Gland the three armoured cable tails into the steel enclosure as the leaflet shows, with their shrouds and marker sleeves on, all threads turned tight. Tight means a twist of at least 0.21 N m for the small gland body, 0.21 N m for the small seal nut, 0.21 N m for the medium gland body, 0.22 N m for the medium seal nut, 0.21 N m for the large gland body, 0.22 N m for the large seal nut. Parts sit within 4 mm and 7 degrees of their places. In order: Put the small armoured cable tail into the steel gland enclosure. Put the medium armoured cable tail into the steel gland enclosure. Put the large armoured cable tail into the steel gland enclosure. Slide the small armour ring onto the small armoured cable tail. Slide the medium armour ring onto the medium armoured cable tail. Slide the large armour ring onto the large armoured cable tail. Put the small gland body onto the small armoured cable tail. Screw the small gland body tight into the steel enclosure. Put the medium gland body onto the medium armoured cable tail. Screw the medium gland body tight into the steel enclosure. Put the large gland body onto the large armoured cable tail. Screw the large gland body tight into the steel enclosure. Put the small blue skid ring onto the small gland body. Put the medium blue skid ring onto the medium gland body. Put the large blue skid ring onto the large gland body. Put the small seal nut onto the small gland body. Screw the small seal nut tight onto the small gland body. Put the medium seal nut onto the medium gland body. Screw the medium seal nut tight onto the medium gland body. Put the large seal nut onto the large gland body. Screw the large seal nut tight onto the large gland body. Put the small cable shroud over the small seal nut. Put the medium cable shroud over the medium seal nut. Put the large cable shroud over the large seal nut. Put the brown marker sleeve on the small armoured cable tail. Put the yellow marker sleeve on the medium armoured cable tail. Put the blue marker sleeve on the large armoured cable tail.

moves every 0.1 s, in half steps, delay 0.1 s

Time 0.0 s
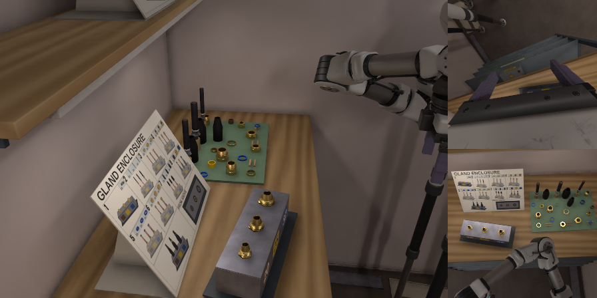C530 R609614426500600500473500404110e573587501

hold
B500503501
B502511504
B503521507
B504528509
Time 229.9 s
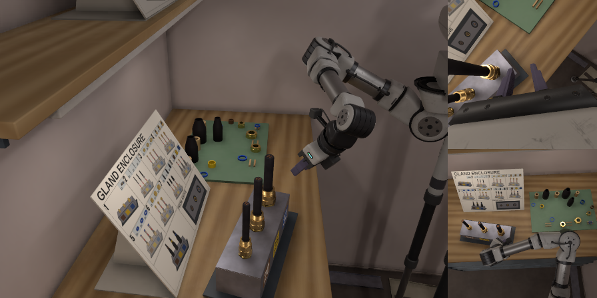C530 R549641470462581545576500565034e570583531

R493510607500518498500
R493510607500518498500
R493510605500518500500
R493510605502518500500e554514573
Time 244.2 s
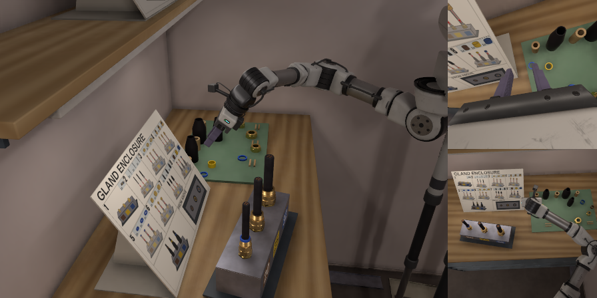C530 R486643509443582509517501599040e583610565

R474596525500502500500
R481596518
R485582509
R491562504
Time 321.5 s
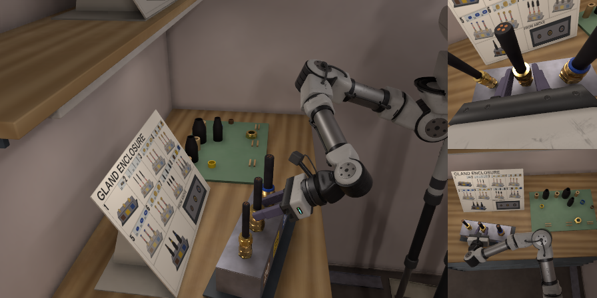C530 R518646430416550520523501597039e561592505

R504500501504488522500
R507500507502494510500
R492502512
R466504512
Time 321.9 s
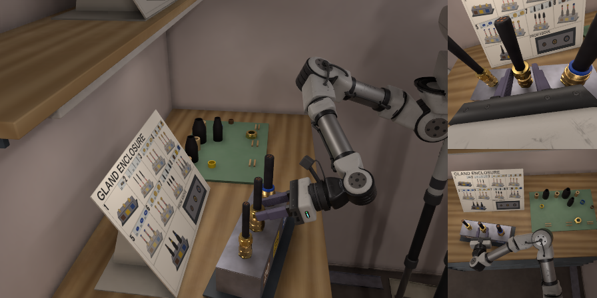C530 R518646430409538514515501599039e562591505

R444506516
R435510520
R447510512
R469506498
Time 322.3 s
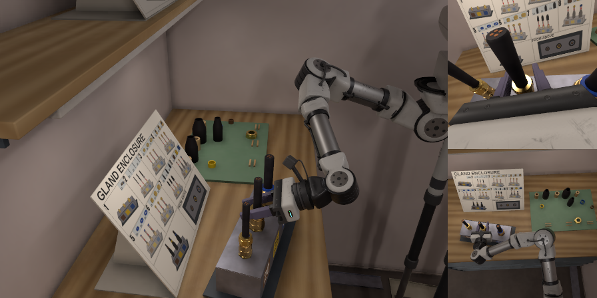C530 R508647432409538513515502599041e561592508

R500502490
R534496486
R556492486
R562492484
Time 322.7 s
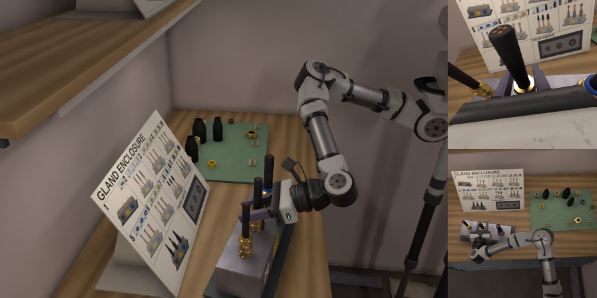C530 R510647431409538515516501599040e561593506

R553492490
R530496507e504488501
R498498513
R464504517
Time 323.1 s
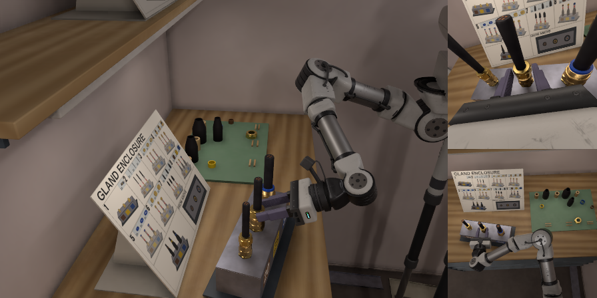C530 R519646430409538514515501599039e562592505

R440510519
R436510518
R447508512
R471506495
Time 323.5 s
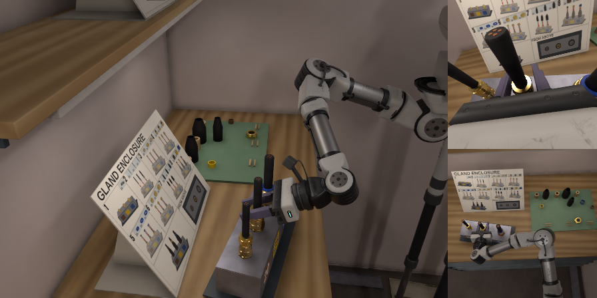C530 R508647432409538514516502599040e561593508

R500502488
R534496486
R556492484
R564490482e504488479
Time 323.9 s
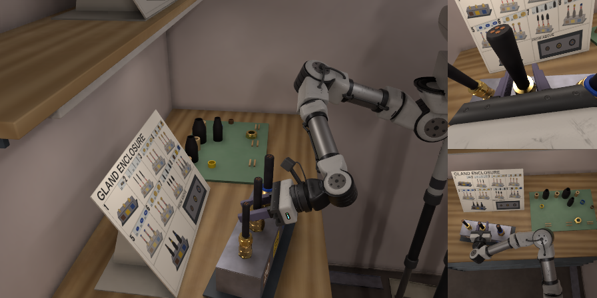C530 R510647431409538514516501599039e561594507

R552494493
R531496504
R497500515
R464506517
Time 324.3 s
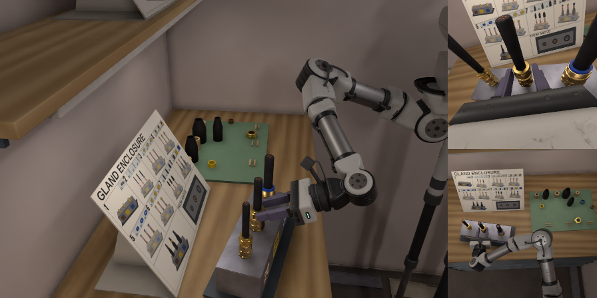C530 R519646430409538514516501599039e562592505

R442508517
R434510518
R447508510
R469506500
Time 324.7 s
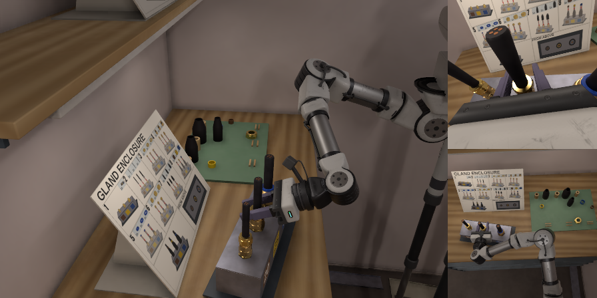C530 R508647432409538514515502599040e561593508

R502502489
R536496483
R554492486e503488481
R562492484e504486479
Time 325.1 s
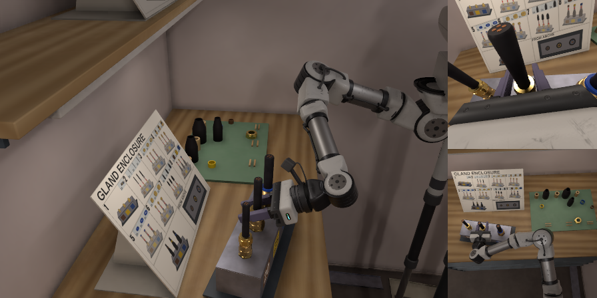C530 R510648431409538515517501599040e561594506

R553492490
R530498507
R497500515500500500500
R464504517
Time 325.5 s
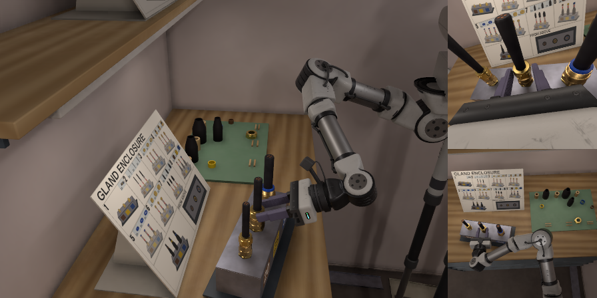C530 R519646430409538514516501599040e562592505

R442506519
R436510518
R447508512
R469506498
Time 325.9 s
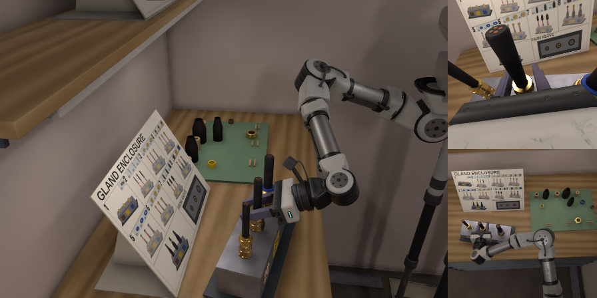C530 R508648432409538514516501599040e561593507

R501500486
R536496483
R556492484
R564490482e503486481
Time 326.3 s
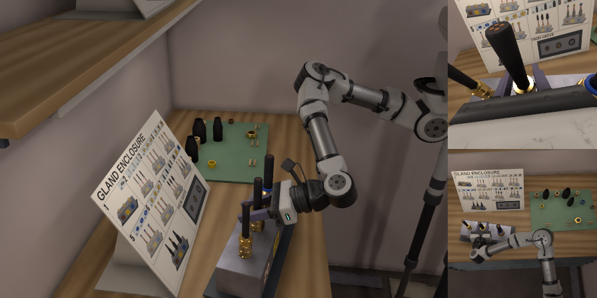C530 R510648431409538515516501599039e561594506

R552494493
R529496505
R503500514
R480502514
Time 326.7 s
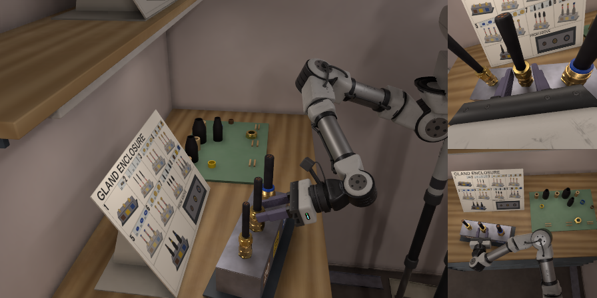C530 R519647430409538515516501599039e561592504

R466504512
R459506512
R458508514
R458508516
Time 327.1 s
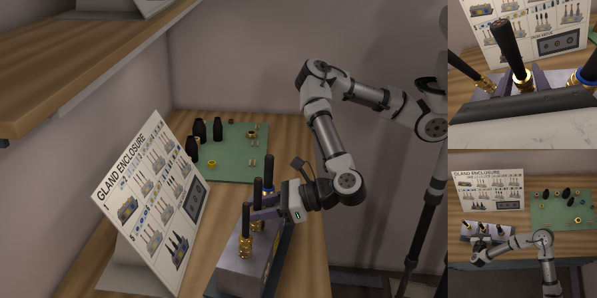C530 R512647431409538514516501599039e561593507

R467506506
R477504498
R498502490
R522498486
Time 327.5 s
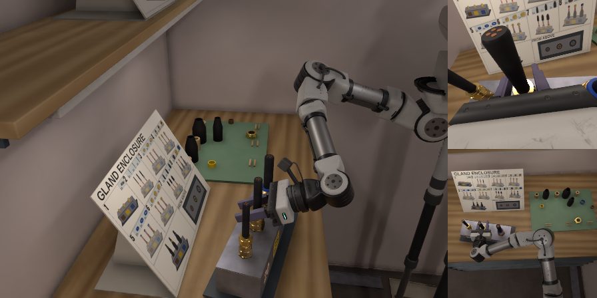C530 R507648432409538515517501599039e561594507

R526496489
R515498493
hold
hold
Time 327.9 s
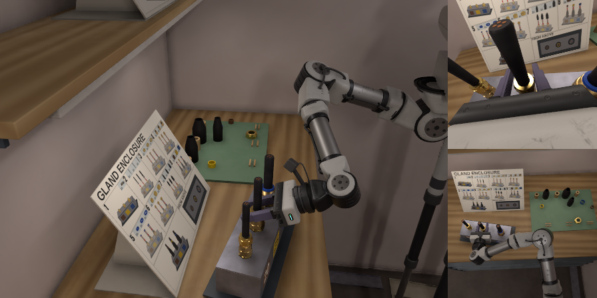C530 R510648431409538515517501599040e561594506

R519498492
R535496490e504490487
R542494486
R537494489
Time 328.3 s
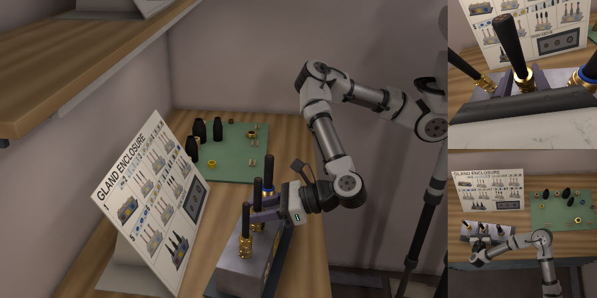C530 R514647430409538515516501599040e561593505

R526496499
R512498510
R490500514
R472504513
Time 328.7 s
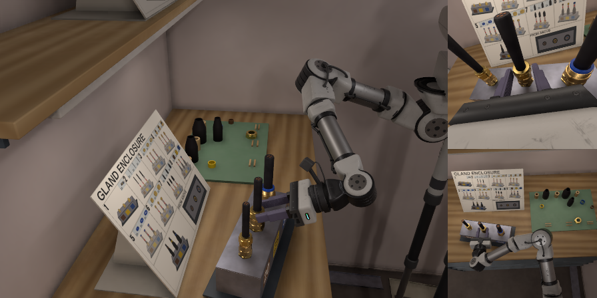C530 R518647430409538514515501599040e561592505

R460504515
R458506516
R456508516
R458508514
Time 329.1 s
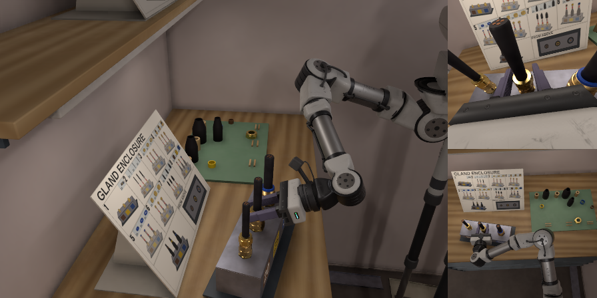C530 R512647431409538514515501599040e561593507

R470506503
R483502495
R506500489
R526496487
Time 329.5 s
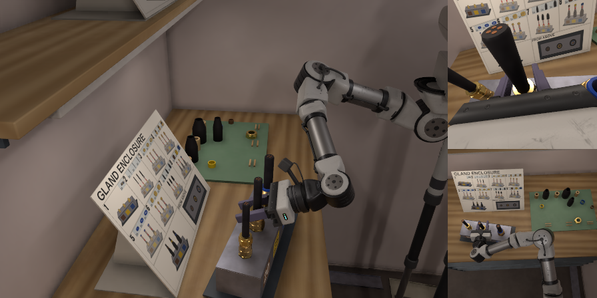C530 R507648431409538515517501599040e561594507

R538496487
R544494486
R542494486e503490483
R542494486
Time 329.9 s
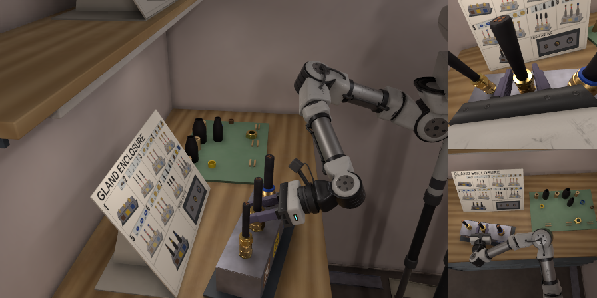C530 R514648430409538515517500599040e561594505

R529496493
R516498499
R506500501496498489500
R500500500496496476500
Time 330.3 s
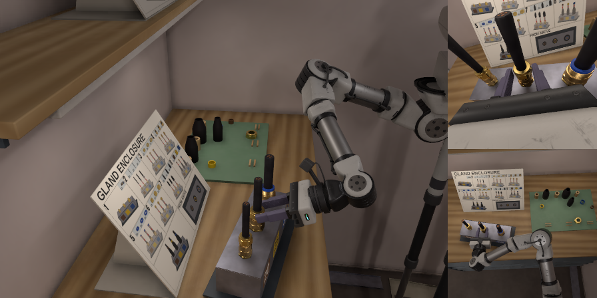C530 R518647430409539515516501599039e561592504

R496500501495494470500
R496500501495494470500
R496502501496496468500
R496502501496496468500
